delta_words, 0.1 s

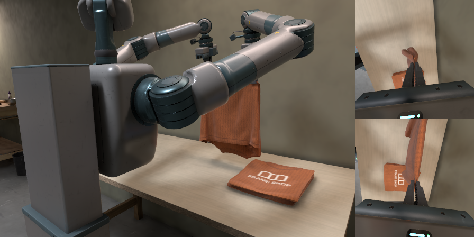R 338 63 1147, 11 98 14, 62 -18 76, 6. L 159 64 1294, 11 98 14, 63 -18 76, 4. Base. Camera 503, -1 19 98, 100 3 0

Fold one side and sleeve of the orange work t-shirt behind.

R right 0 tipaway 0 close 1 L left 1 tipaway 0 close 3 B496559500
